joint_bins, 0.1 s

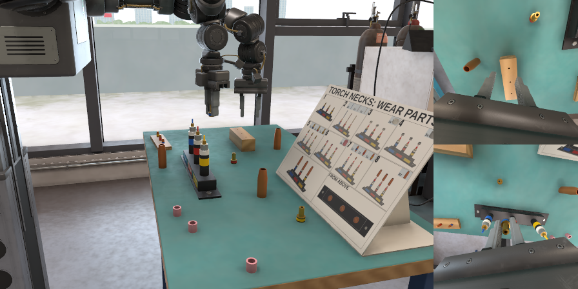R joints 102 -7 -115 92 -64 10 -12, 470 28 182, 1 0 -100, 36 -93 1, 18. L joints 93 10 -120 60 -64 17 34, 640 180 132, 1 0 -100, -94 33 -1, 42. Torso joints 833. Base. Camera 240 -972 414, 23 92 -31, 97 -24 1

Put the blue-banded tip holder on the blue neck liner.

129 121 130 129 128 128 124 30 128 128 128 128 128 128 128 97 128 128 128 128
